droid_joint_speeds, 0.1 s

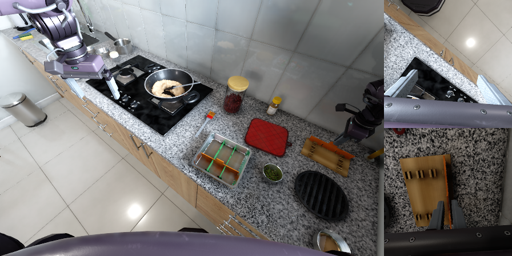R joints 94 47 -136 33 -65 37 -151, 530 -601 72, 0 0 -100, 81 -59 0, 13. L joints 139 43 -135 88 -84 33 123, 515 328 302, 0 0 -100, 0 100 0, 110. Torso joints 837. Base. Camera 132 3 632, 62 3 -79, 5 -100 0

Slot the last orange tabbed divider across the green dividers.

[-0.17, -0.04, 0.02, -0.08, 0.14, 0.03, 0.07, 0.88, 0.00, 0.01, 0.00, 0.01, 0.00, 0.00, 0.00, 0.00, 0.001, 0.000, 0.000, 0.00]
